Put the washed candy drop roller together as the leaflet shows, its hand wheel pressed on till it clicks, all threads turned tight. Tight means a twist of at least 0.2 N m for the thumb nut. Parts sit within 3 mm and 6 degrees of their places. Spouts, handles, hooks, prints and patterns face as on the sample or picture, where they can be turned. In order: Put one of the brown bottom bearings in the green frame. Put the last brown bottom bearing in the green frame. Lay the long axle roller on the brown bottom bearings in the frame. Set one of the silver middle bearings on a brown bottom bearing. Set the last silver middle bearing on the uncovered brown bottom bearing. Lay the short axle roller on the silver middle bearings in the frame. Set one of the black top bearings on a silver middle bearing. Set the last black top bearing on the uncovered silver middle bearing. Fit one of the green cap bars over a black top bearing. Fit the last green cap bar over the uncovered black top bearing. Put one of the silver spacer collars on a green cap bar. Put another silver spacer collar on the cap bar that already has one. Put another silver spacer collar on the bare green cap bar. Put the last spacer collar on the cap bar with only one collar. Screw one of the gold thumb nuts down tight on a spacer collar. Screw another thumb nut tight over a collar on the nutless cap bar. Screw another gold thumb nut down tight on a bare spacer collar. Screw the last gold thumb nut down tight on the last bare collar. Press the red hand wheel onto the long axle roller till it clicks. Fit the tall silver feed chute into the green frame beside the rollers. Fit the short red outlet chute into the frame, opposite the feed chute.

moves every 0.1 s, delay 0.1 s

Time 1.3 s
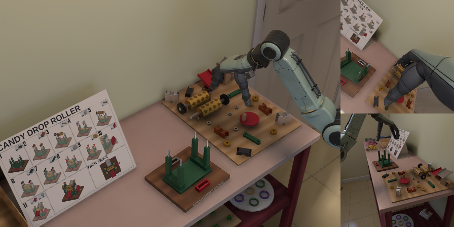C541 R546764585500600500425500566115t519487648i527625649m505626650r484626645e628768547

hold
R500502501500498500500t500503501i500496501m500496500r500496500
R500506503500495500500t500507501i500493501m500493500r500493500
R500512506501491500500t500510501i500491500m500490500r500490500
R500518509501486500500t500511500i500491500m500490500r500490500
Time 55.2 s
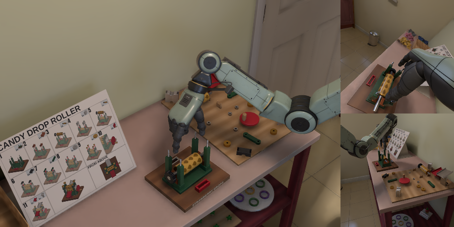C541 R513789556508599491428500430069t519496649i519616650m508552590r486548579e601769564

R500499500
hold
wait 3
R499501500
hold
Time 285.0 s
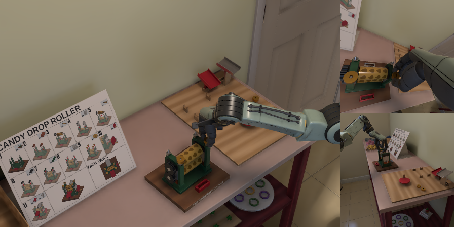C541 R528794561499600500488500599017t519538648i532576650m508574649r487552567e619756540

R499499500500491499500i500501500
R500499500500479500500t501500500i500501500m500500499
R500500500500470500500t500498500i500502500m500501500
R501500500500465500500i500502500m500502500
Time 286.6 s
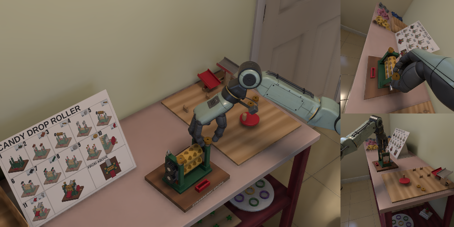C541 R528794561500600500405500468027t519533649i531579650m508579650r487549578e633762555

R500500501500465499500
R499500501499465499500r500500501
R499500501499465499500
R500500501500465500500
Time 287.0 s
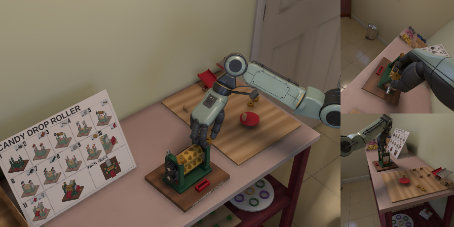C541 R528794562500600500436500423027t519533649i531579650m508580650r487549580e621755562

R500500501500465500500
R500500500500468499500t501504500i500496500m500497500
R499499499500476499500t500506500i500494500m500495500
R500499500500486499500i500494500m500495500
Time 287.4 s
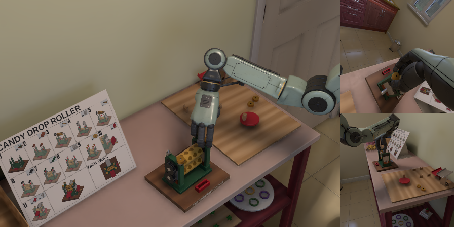C541 R528794562500600500481500402023t519535649i531577650m508578650r487549580e608747565

R500499500500494499500t500501500i500498500m499500500
Rt501513496i499492497m500496498r500500498
Rt502524492i498488496m500491496r500500496
R500500500t502521493i498490496m500492496
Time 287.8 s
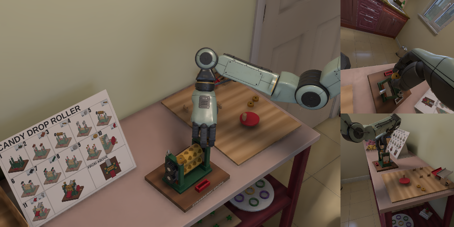C541 R528794562501600500490500401017t519538649i531574650m508575649r487549578e606745566

R500500500500503501500i498489497m499492497r500500496
R501500500500510501500t502519494r500500497
R501500500500518500500t502521493i498488496m500491497r500500497
R501500500500527500500t503520494m500492497r500501497
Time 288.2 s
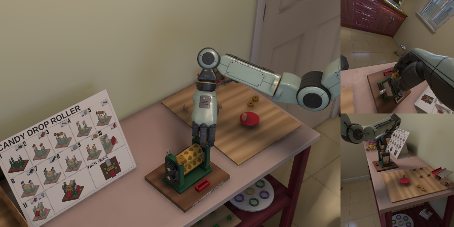C541 R528794562500600500479500402017t519538648i531574650m508575649r487549574e611749565

R501500500500534500500t503518495i498490497r500501497
R501500500500535501500r500501497
R501500500500535501500t504520494i498489497r500501497
R501500499500535500500t504520493i498488496r500501497
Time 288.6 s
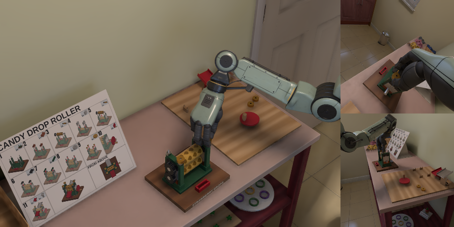C541 R528794562500600500434500425017t518538649i531574650m508575649r487550570e625758560

R501500499500535500500m500491497r500501498
R501500499501535500500t504518494i497489496m500492497
R501500499501535500500i497490497
R501500499501534500500
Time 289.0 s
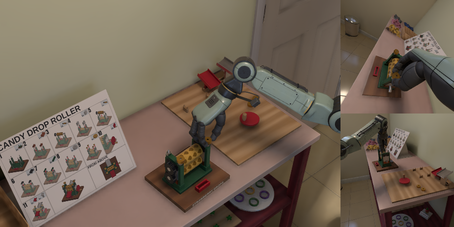C541 R529794562500600500404500470017t519538648i531574650m508575649r487551568e636763553

R500500499500533500500t504519494i498489496
R500500499500532500500i498488496
R500500499501532500500
R500500499501533500500
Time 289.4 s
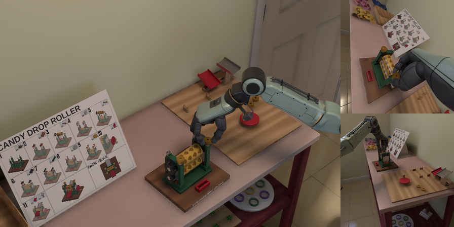C541 R529794561500600499402500521017t519539648i531574650m508575649r487551568e640764548

R500500499500533499500m499491496
R500500499500534499500t504520494
R500500499501535499500
R500500499501535499500t504521493i498488496m500491497
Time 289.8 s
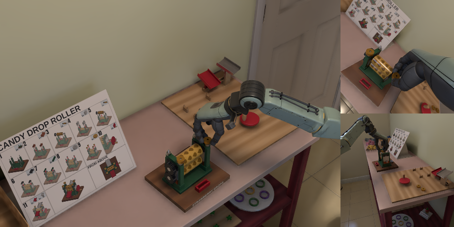C541 R528794561500600500426500567017t519539648i531574650m507574649r487551568e635763544

R500500499500535500500
R500500499500535500500
R500500499500534499500t503516495i498490497m500493497
R500500499500527499500t501505499i499497499m500498499
